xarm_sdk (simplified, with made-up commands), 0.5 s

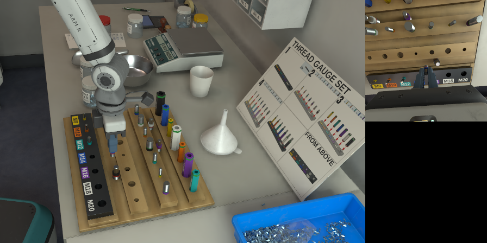R 541 -42 94, 0 0 -100, 37 -93 0, 8. Base. Camera 694 -756 782, 2 77 -63, 99 6 10
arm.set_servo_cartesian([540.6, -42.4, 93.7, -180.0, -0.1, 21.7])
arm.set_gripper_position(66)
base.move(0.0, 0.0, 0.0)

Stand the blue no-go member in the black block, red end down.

arm.set_servo_cartesian([483.1, -31.5, 77.1, -179.9, 0.0, 21.7])
arm.set_gripper_position(1)
base.move(0.1, 0.0, 0.0)
